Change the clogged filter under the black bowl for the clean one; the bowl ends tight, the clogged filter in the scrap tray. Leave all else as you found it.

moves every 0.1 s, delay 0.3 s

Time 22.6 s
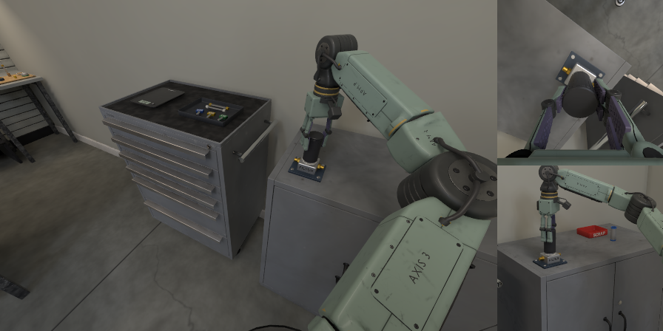C539 R550586385501600500400501492048e572555302

R500501500500553500500
R500501500500555500500
R500500500500555500500
R500500500500555500500
R500500500500554500500
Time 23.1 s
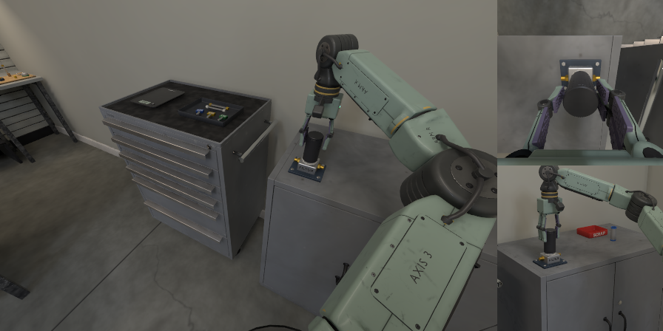C539 R550586385500600500422500563055e572552302

R500500500500554500500
R500500500500555500500
R500500500500555500500
R500500500500556500500
R500500500501556500500
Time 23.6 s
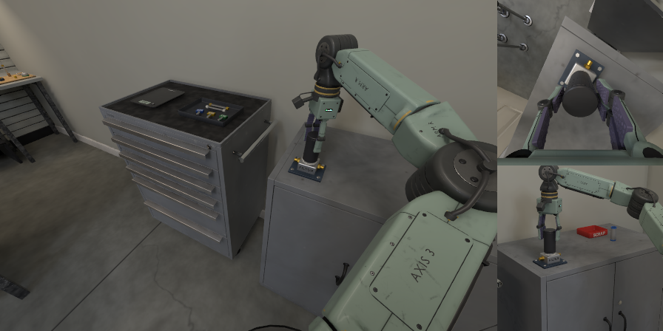C539 R550586385500600500514500599055e571549300

R500500500501554500500
R500500499500554500500
R500500500500554501500
R500500500500554501500
R501500500500556500500e498496499
